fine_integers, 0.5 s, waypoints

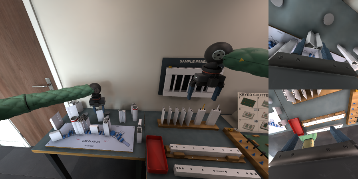R 595 -301 373, 0 0 -100, 0 -100 0, 110. L 763 336 106, 0 0 -100, 24 -97 0, 53. Base. Camera 153 6 636, 89 6 -46, 7 -100 0
59525,-30085,37340,31402,2,-31,11000,76280,33623,10626,31170,3750,47,5263,0,0,0

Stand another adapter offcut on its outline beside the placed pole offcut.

59571,-30055,37325,31389,3,-22,11000,76120,33824,14280,31260,3149,-44,4373,-1,0,-1
